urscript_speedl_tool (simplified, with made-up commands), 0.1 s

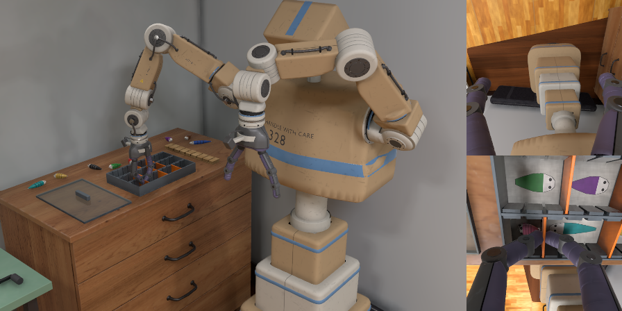R -316 817 1777, 3 100 4, 64 -5 77, 0, tips 0 -8 145, 0 7 146. L 40 562 1199, 0 100 0, -76 0 65, 126, tips 0 75 146, 0 -74 147. Base. Camera 856, 0 38 93, 100 0 0

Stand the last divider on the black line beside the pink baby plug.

right: speedl(in_tool([-0.001, -0.004, -0.009, 0.00, 0.00, 0.00]), a=5)
right: rq_move(252)
right: set_thumb([0.000, -0.029, 0.003])
right: set_index([0.000, 0.028, 0.002])
left: speedl(in_tool([0.000, 0.000, 0.000, 0.00, 0.00, 0.00]), a=5)
left: rq_move(0)
left: set_thumb([0.000, 0.000, 0.000])
left: set_index([0.000, 0.000, 0.000])
set_base([0.000, 0.000, 0.00])
